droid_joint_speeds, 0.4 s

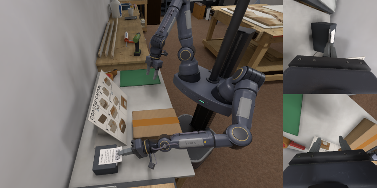R joints 61 0 60 130 -30 42 18, 347 -251 1043, 20 0 -98, 0 100 0, 60. L joints 27 99 69 60 -148 9 -45, 773 11 905, 80 -52 -29, 25 -16 96, 0. Torso joints 580. Base. Camera 873 329 1591, -44 -59 -68, -78 62 -3

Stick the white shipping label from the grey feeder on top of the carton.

[0.00, -0.01, 0.00, 0.00, 0.01, 0.00, -0.01, 0.46, 0.08, -0.22, 0.03, 0.31, 0.15, 0.19, -0.02, 1.00, 0.000, 0.000, 0.000, 0.000]
